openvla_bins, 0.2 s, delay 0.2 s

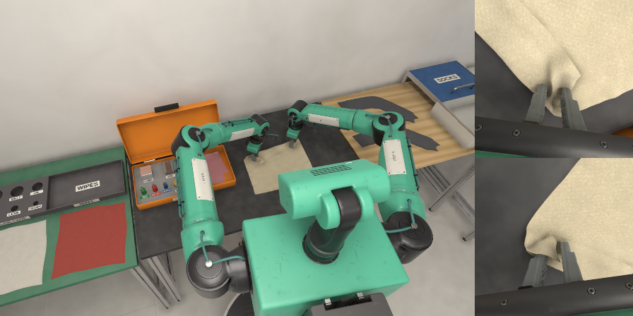R 259 -69 1459, 1 62 78, -40 72 -57, 20. L 81 -8 1417, -1 61 79, -39 73 -56, 20. Base. Camera 1142, 0 -61 -79

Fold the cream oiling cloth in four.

128 121 119 128 116 113 46 128 120 118 128 129 129 46 128 128 128
